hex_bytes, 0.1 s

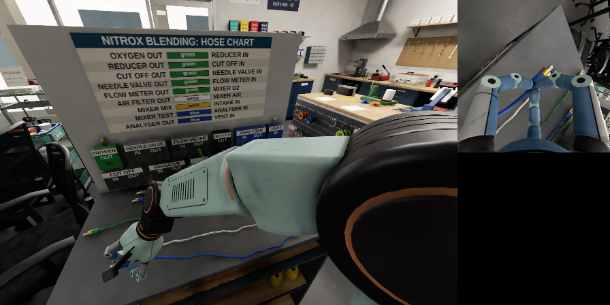R -259 474 219, -53 84 -8, -57 -28 77, 9, tips 0 -10 132, 12 7 129, -10 7 132. Base. Head -17 32. Camera 562, 0 53 85, 100 0 0

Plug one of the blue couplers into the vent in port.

7018247517AB7C187BFF180080F7FA7F27FC7FA800800800800800800800800
